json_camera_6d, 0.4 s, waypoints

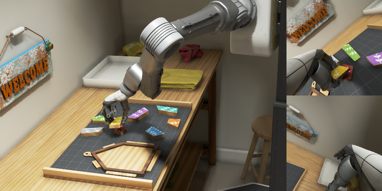R -52 -441 2008, 6 92 40, -88 -14 46, 104, tips 9 -10 133, 25 112 135, 7 113 135, -11 113 131. L -103 98 1825, 6 92 39, 94 8 -33, 31, tips 15 -26 134, 25 -74 135, 6 -73 135, -11 -46 60. Camera 890, -6 -92 -40
{"right": {"position": [-0.052, -0.441, 2.008], "rotation": [-0.472, 0.379, -0.796, -0.879, -0.136, 0.456], "gripper": 0.104, "thumb": [0.009, -0.010, 0.133], "index": [0.025, 0.112, 0.135], "middle": [0.007, 0.113, 0.135], "ring": [-0.011, 0.113, 0.131]}, "left": {"position": [-0.103, 0.098, 1.825], "rotation": [0.336, -0.391, 0.857, 0.940, 0.079, -0.333], "gripper": 0.031, "thumb": [0.015, -0.026, 0.134], "index": [0.025, -0.074, 0.135], "middle": [0.006, -0.073, 0.135], "ring": [-0.011, -0.046, 0.060]}}

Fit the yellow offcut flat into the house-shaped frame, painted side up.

{"right": {"position": [-0.052, -0.441, 2.009], "rotation": [-0.472, 0.379, -0.796, -0.879, -0.137, 0.456], "gripper": 0.104, "thumb": [0.009, -0.010, 0.133], "index": [0.025, 0.112, 0.135], "middle": [0.007, 0.113, 0.135], "ring": [-0.011, 0.113, 0.131]}, "left": {"position": [-0.096, 0.132, 1.749], "rotation": [0.757, -0.303, 0.580, 0.651, 0.265, -0.711], "gripper": 0.016, "thumb": [0.015, -0.036, 0.132], "index": [0.025, -0.069, 0.134], "middle": [0.007, -0.068, 0.133], "ring": [-0.011, -0.046, 0.060]}}
